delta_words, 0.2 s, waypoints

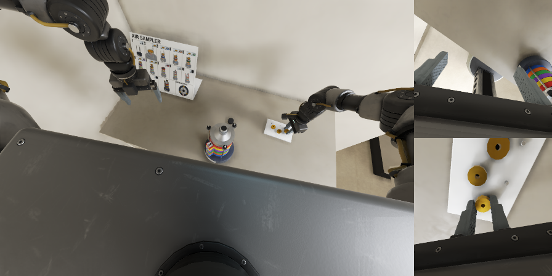R 470 723 360, 0 100 -1, -10 0 100, 23. L -245 434 348, 0 100 0, 99 0 10, 110. Base. Camera 751, 0 92 40, 100 0 0

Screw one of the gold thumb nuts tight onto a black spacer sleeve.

R left 1 up 10 tipaway 0 close 23 B500500500
